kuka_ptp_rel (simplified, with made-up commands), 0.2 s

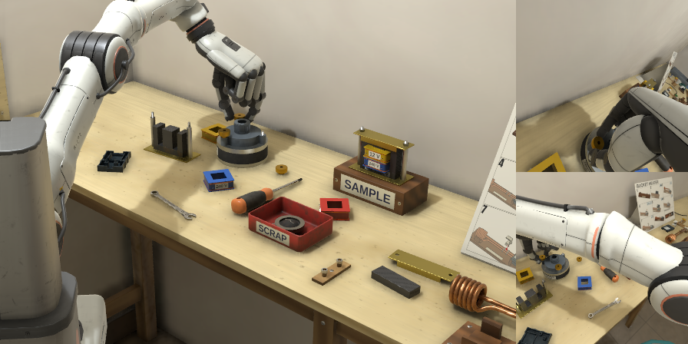R joints 20 54 39 -71 106 60, 713 -377 86, 0 0 -100, -37 -93 0, 12, tips 22 42 177, 22 88 178, 10 63 89, -14 61 80, -32 59 73. Torso joints 371. Base. Camera -1066 -263 799, 90 -8 -43, -8 -100 1

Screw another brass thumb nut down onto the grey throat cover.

PTP_REL {A1 0.48, A2 -6.69, A3 11.31, A4 5.45, A5 -13.68, A6 -0.18}
GRIP(13.4)
SET_thumb({thumb_x 0.0, thumb_y -1.5, thumb_z 0.3})
SET_index({index_x -0.6, index_y 2.5, index_z 0.2})
